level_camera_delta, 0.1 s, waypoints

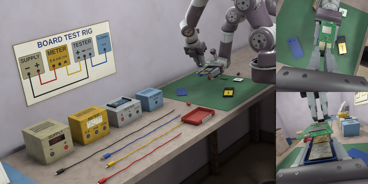R 276 586 1803, -58 0 -82, -82 0 58, 53. L 250 515 1780, 27 88 39, 82 0 -58, 16. Base. Camera 686, -4 33 94, 99 12 0

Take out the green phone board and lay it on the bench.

R500500500499500499490 L490494500500499500485 B500500500
